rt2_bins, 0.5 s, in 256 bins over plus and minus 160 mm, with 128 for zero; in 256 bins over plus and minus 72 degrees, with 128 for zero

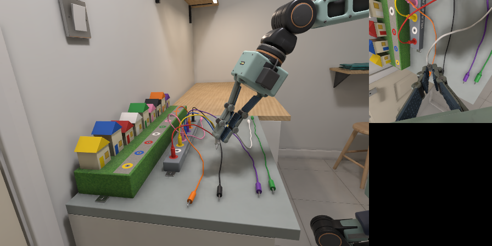R 579 174 120, 50 18 -85, -76 -36 -53, 10. Base. Camera 559 659 303, 21 -93 -31, -98 -21 -5

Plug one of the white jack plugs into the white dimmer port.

0 174 97 139 90 105 164 255 128 128 128
